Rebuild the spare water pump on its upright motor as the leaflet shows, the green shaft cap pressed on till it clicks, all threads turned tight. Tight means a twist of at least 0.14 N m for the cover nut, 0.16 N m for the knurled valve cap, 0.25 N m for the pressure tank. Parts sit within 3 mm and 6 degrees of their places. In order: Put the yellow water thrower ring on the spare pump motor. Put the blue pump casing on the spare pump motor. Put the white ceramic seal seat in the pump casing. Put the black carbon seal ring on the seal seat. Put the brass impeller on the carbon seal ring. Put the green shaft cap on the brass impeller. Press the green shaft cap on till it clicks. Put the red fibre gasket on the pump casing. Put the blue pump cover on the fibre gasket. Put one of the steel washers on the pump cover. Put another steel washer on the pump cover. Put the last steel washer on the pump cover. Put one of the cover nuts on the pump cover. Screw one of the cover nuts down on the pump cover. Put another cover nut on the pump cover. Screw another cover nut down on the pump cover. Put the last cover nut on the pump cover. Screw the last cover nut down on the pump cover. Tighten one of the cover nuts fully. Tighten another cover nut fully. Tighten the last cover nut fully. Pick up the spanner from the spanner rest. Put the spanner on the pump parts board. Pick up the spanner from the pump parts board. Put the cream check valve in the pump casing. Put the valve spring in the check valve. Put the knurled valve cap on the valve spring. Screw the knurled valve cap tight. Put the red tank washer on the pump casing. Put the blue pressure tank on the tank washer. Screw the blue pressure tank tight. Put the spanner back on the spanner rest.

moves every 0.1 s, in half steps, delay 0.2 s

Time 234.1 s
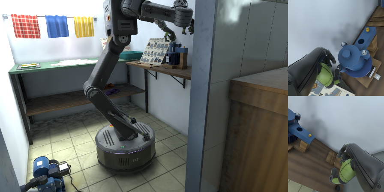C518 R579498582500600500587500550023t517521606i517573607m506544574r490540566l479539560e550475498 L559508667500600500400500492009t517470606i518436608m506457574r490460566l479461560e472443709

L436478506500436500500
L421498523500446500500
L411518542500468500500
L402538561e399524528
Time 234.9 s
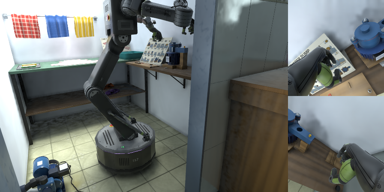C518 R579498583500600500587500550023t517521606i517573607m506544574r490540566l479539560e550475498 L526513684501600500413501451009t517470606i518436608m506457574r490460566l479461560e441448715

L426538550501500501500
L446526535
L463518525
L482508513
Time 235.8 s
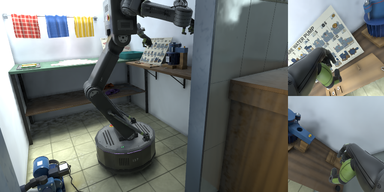C518 R579498583500600500587500550023t517521606i517573607m506544574r490540566l479539560e550475498 L508523697500600500413500451009t517470606i518436608m506457574r490460566l479461560e416454711

L500496497
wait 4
L500496497
L503494497503502500500
L507492496504504502500
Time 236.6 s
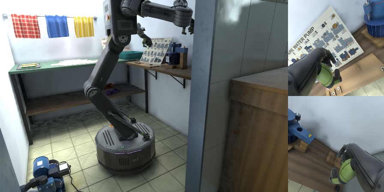C518 R579498583500600500587500550023t517521606i517573607m506544574r490540566l479539560e550475498 L508523697500600500413500451009t517470606i518436608m506457574r490460566l479461560e416454711

L512490495507508502500
L514488495508510500500
L517486492508510500500
L520484490510512502500
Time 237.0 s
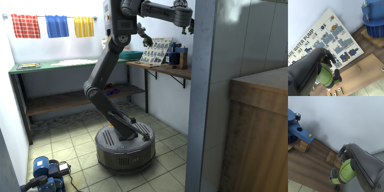C518 R579498583500600500587500550023t517521606i517573607m506544574r490540566l479539560e550475498 L510521696499600504411501455009t517470606i518436608m506457574r490460566l479461560e419454712

Re500498500 L525482486511514501500e528504507
L528482480510516499500e529508506
Re500500500 L531484475510516499500e535514506
L534480472511518498500e539516505
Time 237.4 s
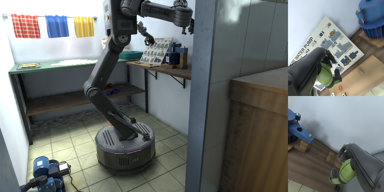C518 R579498583500600500587500550023t517521606i517573607m506544574r490540566l479539560e550474498 L515518694500599511407504464009t517470606i518436608m506457574r490460566l479461560e425454714

L536482468510518499500e542518505
L537480464509518498500e541528504
L535480461507516496500e541534501
L533482459506516495500e537538499
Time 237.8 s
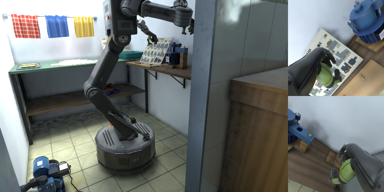C518 R579498583500600500587500550023t517521606i517573607m506544574r490540566l479539560e550474498 L523515689503598518403507477009t517470606i518436608m506457574r490460566l479461560e434459715

L533480459503516495500e534546496
L529482461500512494500e533550492
L526484463499510493500e528554489
L522484467498508491500e524558484
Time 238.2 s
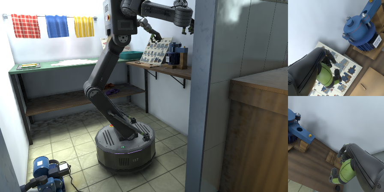C518 R579498582500600500587500550023t517521606i517573607m506544574r490540566l479539560e550474498 L531511680508597521401511488009t517470606i518436608m506457574r490460566l479461560e441468714

L516486475496504493500e515564481
L509488484495500494500e510568478
L505490493493498495500e503568473
L497494503492494497500e496568469
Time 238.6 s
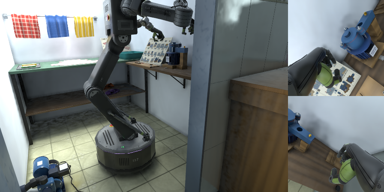C518 R579498582500600500587500550023t517521606i517573607m506544574r490540566l479539560e550474498 L535508674514597518402516492009t517470606i518436608m506457574r490460566l479461560e445481710

L491500511490490498500e489566467
L485506519492488500500e484564464
L479510527492486500500e478562461
L470514532491484502500e472556460
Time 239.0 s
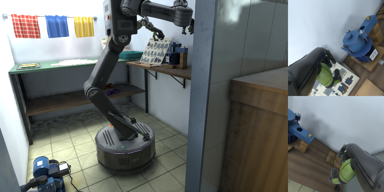C518 R579498582500600500587500550023t517521606i517573607m506544574r490540566l479539560e550474498 L535508675516598512403517486009t517470606i518436608m506457574r490460566l479461560e443495703

L464518535491484505500e472550460
L461520537491484505500e470544460
L457524539493482507500e468540461
L453526537494482508500e468534461
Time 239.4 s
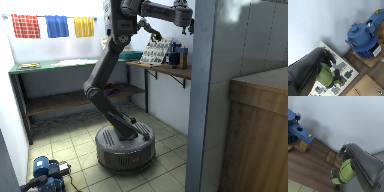C518 R579498582500600500587500550023t517521606i517573607m506544574r490540566l479539560e550474498 L528511683512599507405514473009t517470606i518436608m506457574r490460566l479461560e436506694

L451524533495484507500e468528464
L453524529497484508500e471522467
L456522526497486508500e475518472
L459518523497488508500e477514477
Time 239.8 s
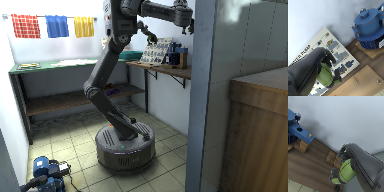C518 R579498582500600500587500550023t517521606i517573607m506544574r490540566l479539560e550474498 L518517691507600503408507461009t517470606i518436608m506457574r490460566l479461560e428512686

L464516519497490505500e480512480
L471512515498492504500e484508485
L478508509498494504500e491504490
L488504505500496503500
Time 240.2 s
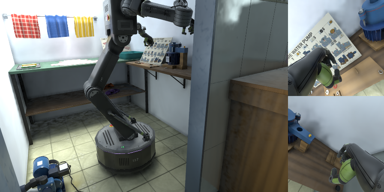C518 R579498582500600500587500550023t517521606i517573607m506544574r490540566l479539560e550475498 L510522695502600500412502453009t517470606i518436608m506457574r490460566l479461560e424515682

L496500501
hold
hold
L485508511t500503500i500498500
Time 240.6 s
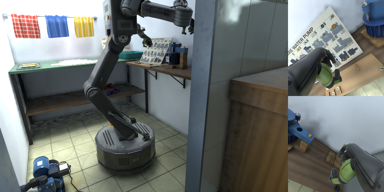C518 R579498582500600500587500550023t517521606i517573607m506544574r490540566l479539560e550474498 L508523697500600500413500451009t517470606i518436608m506457574r490460566l479461560e423515681

L470522527
L454538544
L440550556
L428562570
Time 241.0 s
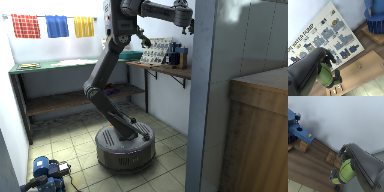C518 R579498582500600500587500550023t517521606i517573607m506544574r490540566l479539560e550474498 L503527702500600500413500451012t517473606i518434608m506457574r490459566l479461560e416515678

L422568575
L422568575
L430564568
L448564549
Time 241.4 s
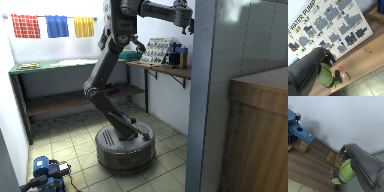C518 R579498582500600500587500550023t517521606i517573607m506544574r490540566l479539560e550474498 L487542718500600500413500451012t518473606i518434608m506457574r490459566l479461560e402512671

L467562529
L487554512
L496544501
L500524497
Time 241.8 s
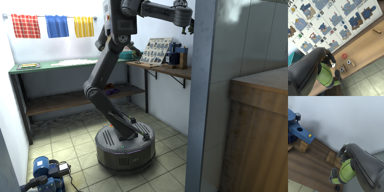C518 R579498583500600500587500550023t517521606i517573607m506544574r490540566l479539560e550474498 L479555726500600500413500451012t518473606i518434608m506457574r490459566l479461560e400512668

hold
hold
hold
L500510503500506500500e505502503
L500522506500512500500
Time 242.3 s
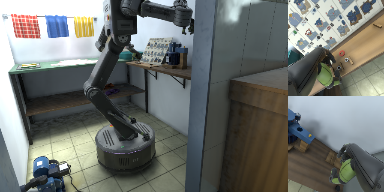C518 R579498583500600500587500550023t517521606i517573607m506544574r490540566l479539560e550474498 L479558725500600500413500451012t518473606i518434608m506457574r490459566l479461560e400513667

L500526506500510500500
L498524504500506500500
L499518501
L499512499
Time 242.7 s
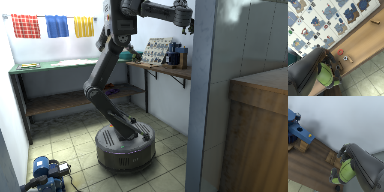C518 R579498583500600500587500550023t517521606i517573607m506544574r490540566l479539560e550474498 L479563727500600500410500456012t518473606i518434608m506457574r490459566l479461560e401513668

hold
hold
L497500497t500495500i500504500
hold
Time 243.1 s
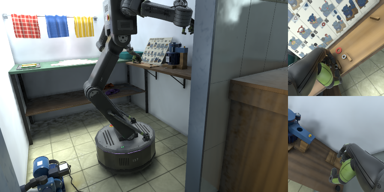C518 R579498582500600500587500550023t517521606i517573607m506544574r490540566l479539560e550474498 L479565727500600500410500457012t518473606i518434607m506457574r490459566l479461560e402513668

Li500504501
L499500499i500504501
Lt500498500i500504501
Li501505500
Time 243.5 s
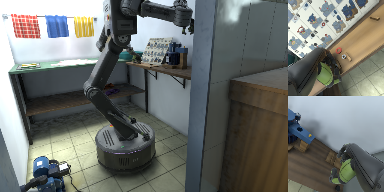C518 R579498582500600500587500550023t517521606i517573607m506544574r490540566l479539560e550474498 L479565727500600500410500457006t518468606i518438608m506457574r490459566l479461560e402513668

Lt500497500i501505500
Lt500501499i500501499
Lt500500499i500501499m500500498r500500499l500500498
Lt500498499i500502499m500500497r500500497
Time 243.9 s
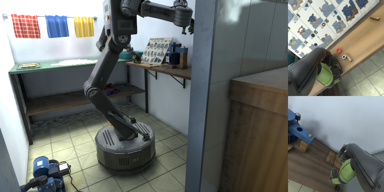C518 R579498582500600500587500550023t517521606i517573607m506544574r490540566l479539560e550474498 L479565727500600500410500457003t517467607i518441608m506457574r490459566l479461560e402513668

Ll501500497
Lm500500497r500500497
Ll500499498
hold
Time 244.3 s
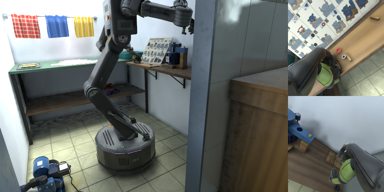C518 R579498582500600500587500550023t517521606i517573607m506544574r490540566l479539560e550474498 L479565727500600500410500457003t517467606i518441607m507457570r490460562l479461557e402513668

L499492499
L499484499
L500474500
L499470499i500502499
L499478499
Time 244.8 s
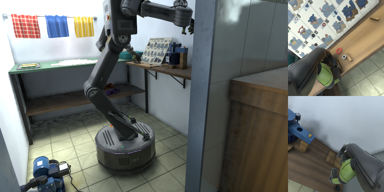C518 R579498583500600500587500550023t517521606i517573607m506544574r490540566l479539560e550474498 L479564727500600500410500457002t517466606i518442608m507457570r490460562l478460556e401513668

hold
hold
hold
hold
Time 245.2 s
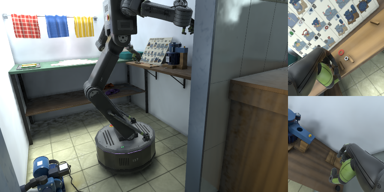C518 R579498583500600500587500550023t517521606i517573607m506544574r490540566l479539560e550474498 L479560727500600500410500457002t517466606i518442607m507457570r490460562l478460556e400512669

hold
hold
L500498500
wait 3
L512496487
L527494473
L536494465
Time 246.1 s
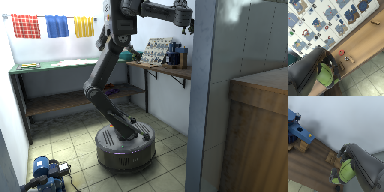C518 R579498583500600500587500550023t517521606i517573607m506544574r490540566l479539560e550474498 L480560726500600500410500457002t517466606i518442607m507457570r490460562l478460556e401512669

L538494461
L539494460
L540494461
L540496461
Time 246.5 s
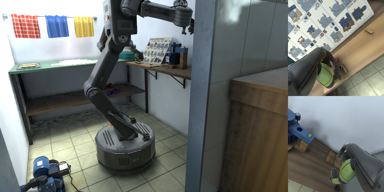C518 R579498582500600500587500550023t517521606i517573607m506544574r490540566l479539560e550474498 L488559718500600500410500457002t517466606i518442607m507457570r490460562l478460556e404516667

L539496463
L531500469
L523506477
L512512487
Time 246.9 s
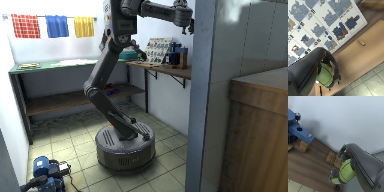C518 R579498582500600500587500550023t517521606i517573607m506544574r490540566l479539560e550474498 L497559711500600500410500457002t517466606i518442607m507457570r490460562l478460556e409519665

L502516493
L499518499
L499516499i500501500
L499510499t500499500
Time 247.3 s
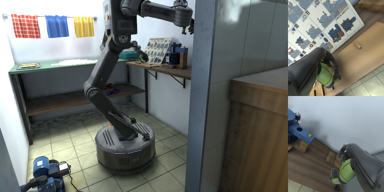C518 R579498582500600500587500550023t517521606i517573607m506544574r490540566l479539560e550474498 L498563709500600500410500457002t517466606i518442607m507457570r490460562l478460556e411520664

Lt500501500i500499500
Lt500504502i500497500
Lt500506502i499494500
Lt500504500i499494500m500500502r500500502l500500502
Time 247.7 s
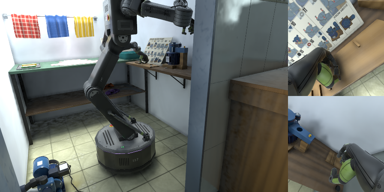C518 R579498582500600500587500550023t517521606i517573607m506544574r490540566l479539560e550474498 L498564709500600500410500457003t517467607i518441608m507457570r490460562l478460556e411520663

Lm500500503
Lm500500504r500500502
Lr500500502l500500501
Lr500500502l500500501
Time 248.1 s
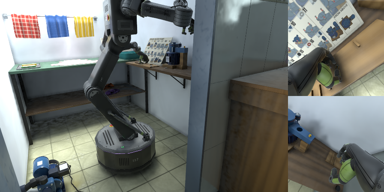C518 R579498582500600500587500550023t517521606i517573607m506544574r490540566l479539560e550474498 L498564709500600500410500457010t517471607i518435608m507457572r490460564l478460557e411520663

Lr500500502
hold
Ll501501501
L499498499500502500500
L499502499500508500500
L497508497500514500500e497494508
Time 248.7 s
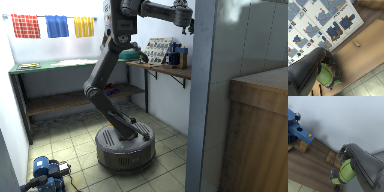C518 R579498582500600500587500550023t517521606i517573607m506544574r490540566l479539560e550474498 L498564709500600500409500457010t517471607i517435608m507457574r490460566l479461559e411520664

L497506497500512500500
hold
hold
Lt500495500i500504501
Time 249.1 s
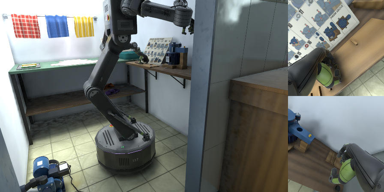C518 R579498582500600500587500550023t517521606i517573607m506544574r490540566l479539560e550474498 L498565709500600500407500464010t517471607i518435607m507457574r490460566l479461559e410519665

hold
Li500504501
Lt500498500i501505500
Li501505500
Lt500499500i501505500
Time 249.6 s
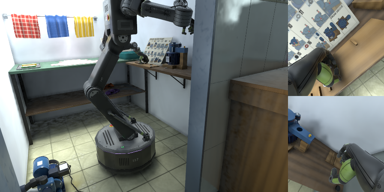C518 R579498582500600500587500550023t517521606i517573607m506544574r490540566l479539560e550474498 L498565709500600500407500464004t517467607i518439608m507457574r490460566l479461559e410519665

Lt500501499i500501499
Lm500500498r500500498l500500498
Lt501498498i500502499m500500497r500500497
Ll500500498
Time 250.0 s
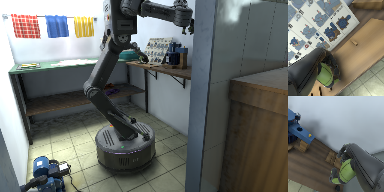C518 R579498582500600500587500550023t517521606i517573607m506544574r490540566l479539560e550474498 L498565709500600500407500464003t517467606i519442607m507457573r490460566l479461559e410519665

Lm500500498r500499498l500499498
Lt500498500m500500498r500499498
hold
hold
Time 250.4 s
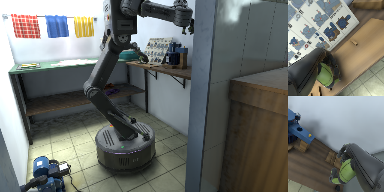C518 R579498582500600500587500550023t517521606i517573607m506544574r490540566l479539560e550474498 L498565709500600500407500464002t518466606i518442607m507457570r490459563l479460556e410519665

L497492500
L497484500
L499474499
L499470499
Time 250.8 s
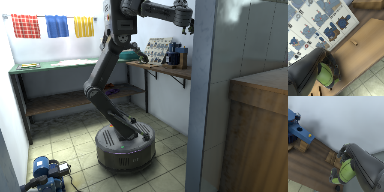C518 R579498582500600500587500550023t517521606i517573607m506544574r490540566l479539560e550474498 L498564709500600500407500464002t518466606i518442608m507457569r490459562l479460556e410519665

L499478499
hold
hold
hold
